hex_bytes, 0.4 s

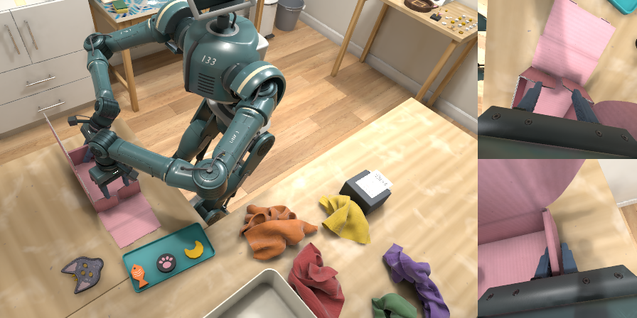R -442 962 769, -43 83 -34, -61 1 79, 17. L -289 905 606, -2 100 0, -68 -1 -74, 59. Base. Camera 985, 8 76 64, 99 -10 0

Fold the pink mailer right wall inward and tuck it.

8317FB7C17FD801807E5484E7EB7097F580EA5E764800800800
